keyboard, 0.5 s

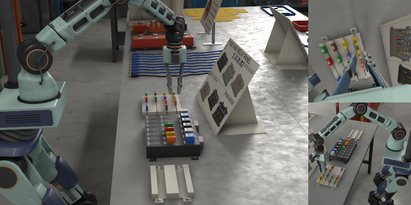R 69 686 1960, -1 100 0, 100 1 3, 23. Base. Camera 1558, -1 36 93, 100 3 0

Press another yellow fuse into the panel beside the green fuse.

> f19 x23
